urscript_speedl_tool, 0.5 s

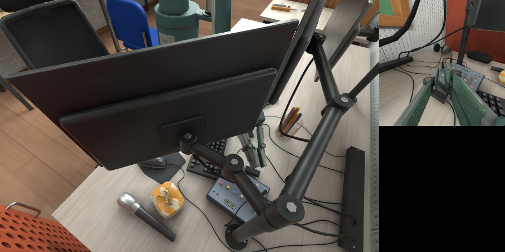R 238 573 281, 10 24 -97, -99 -2 -11, 18. Camera 1424, 0 80 60, 100 0 0

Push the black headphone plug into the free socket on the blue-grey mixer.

speedl(in_tool([-0.006, -0.002, -0.044, 0.03, 0.01, -0.02]), a=5)
rq_move(228)
